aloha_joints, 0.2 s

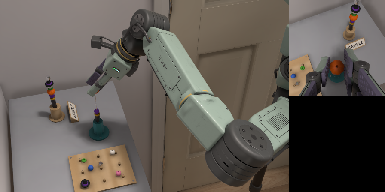R joints -28 109 69 120 94 79 -61, 635 -317 183, 46 -36 -81, -62 -79 0, 22. Torso joints 571. Base. Camera 930 478 914, -36 -64 -68, -87 49 0
[-0.484, 1.901, 1.201, 2.098, 1.639, 1.386, -1.059, 0.18, 0.571, 0.000, 0.000, 0.000]

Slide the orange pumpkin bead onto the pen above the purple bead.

[-0.483, 1.897, 1.209, 2.102, 1.649, 1.381, -1.064, 0.14, 0.571, 0.000, 0.000, 0.000]
